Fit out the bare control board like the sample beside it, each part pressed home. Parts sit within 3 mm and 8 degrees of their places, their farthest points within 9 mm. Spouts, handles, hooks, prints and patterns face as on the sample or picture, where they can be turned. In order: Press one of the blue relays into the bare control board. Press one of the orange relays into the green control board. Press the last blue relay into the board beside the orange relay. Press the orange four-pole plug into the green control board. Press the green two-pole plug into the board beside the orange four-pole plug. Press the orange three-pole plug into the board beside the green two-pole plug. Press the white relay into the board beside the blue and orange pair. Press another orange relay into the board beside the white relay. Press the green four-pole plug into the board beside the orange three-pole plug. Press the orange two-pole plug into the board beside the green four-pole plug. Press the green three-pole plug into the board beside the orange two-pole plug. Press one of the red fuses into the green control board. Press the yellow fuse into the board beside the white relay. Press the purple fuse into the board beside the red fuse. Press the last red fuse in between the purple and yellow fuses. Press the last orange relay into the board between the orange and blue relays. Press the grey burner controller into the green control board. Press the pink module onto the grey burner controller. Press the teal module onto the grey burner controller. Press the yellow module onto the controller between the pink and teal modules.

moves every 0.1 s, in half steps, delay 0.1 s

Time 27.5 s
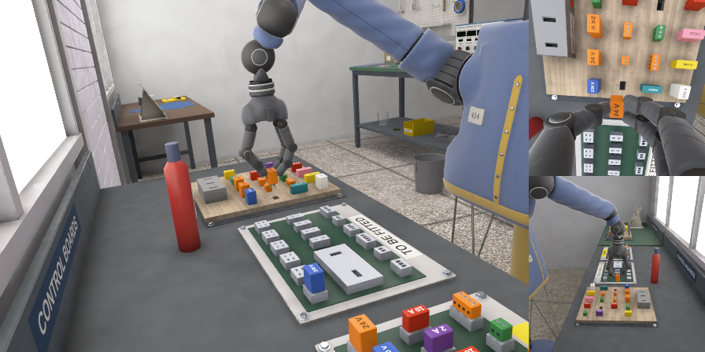C517 R494570491501600500595499531017t500480676i515519678m485519678e533448590

R485498416500500500500e486504419
R488498419e486508419
R488498416500500500500e486512419
R488502416500500500500e487516418
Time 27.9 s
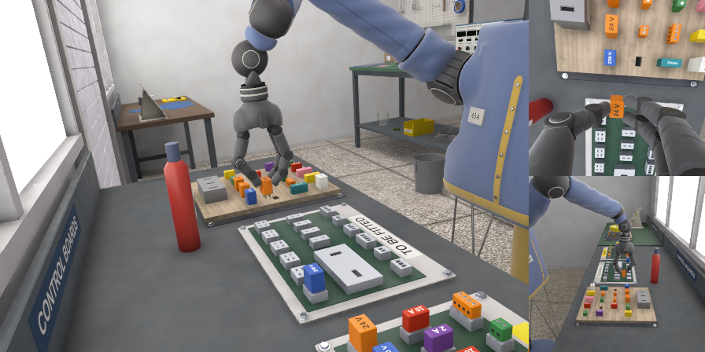C517 R491570474501600501595498530017t500480676i515519678m485519678e530449572

R488510416e484522418
R491520433500500500500e484524435
R494528459
R499528484
